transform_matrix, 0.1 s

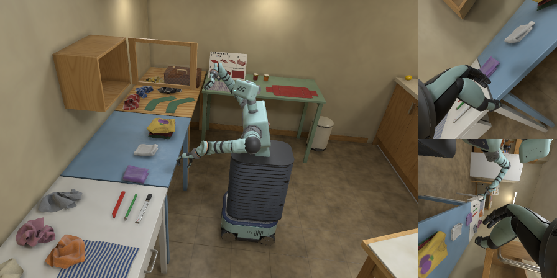R 441 -269 357, 68 32 -66, -31 94 13, 32, tips 13 17 104, 18 61 106, 4 62 105. L 495 396 122, 21 -1 -98, -98 5 -21, 42, tips 13 -12 105, 18 -67 105, 4 -67 105. Base. Camera 268 1818 1227, 5 -84 -54, -99 -9 5
right matrix: -0.663 -0.314 0.680 0.441 -0.119 0.941 0.318 -0.269 -0.739 0.130 -0.661 0.357; gripper: 0.032; thumb: 0.013 0.017 0.104; index: 0.018 0.061 0.106; middle: 0.004 0.062 0.105
left matrix: -0.047 -0.977 0.209 0.495 -0.999 0.046 -0.006 0.396 -0.004 -0.209 -0.978 0.122; gripper: 0.042; thumb: 0.013 -0.012 0.105; index: 0.018 -0.067 0.105; middle: 0.004 -0.067 0.105
base: 0.000 0.000 0.000

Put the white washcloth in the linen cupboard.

right matrix: -0.751 -0.247 0.613 0.439 -0.098 0.959 0.266 -0.263 -0.653 0.140 -0.744 0.327; gripper: 0.031; thumb: 0.013 0.018 0.104; index: 0.018 0.062 0.106
left matrix: -0.047 -0.977 0.209 0.495 -0.999 0.046 -0.007 0.396 -0.003 -0.209 -0.978 0.122; middle: 0.003 -0.067 0.105
